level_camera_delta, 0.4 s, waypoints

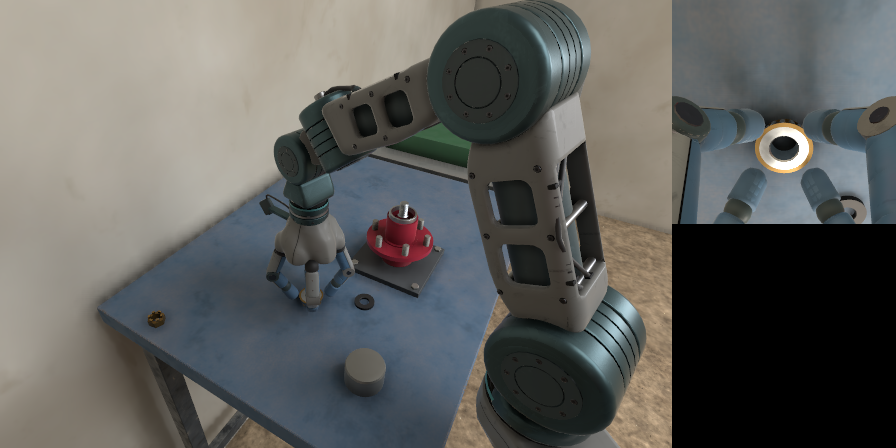R -35 505 495, 0 100 0, 99 0 10, 44, tips 0 -32 157, 31 0 157, 0 32 157, -32 0 157. Base. Camera 534, 1 59 81, 100 -2 0

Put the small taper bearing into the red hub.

R500504500500500500499t500502500i498500500m500498500r502500500 B500500500
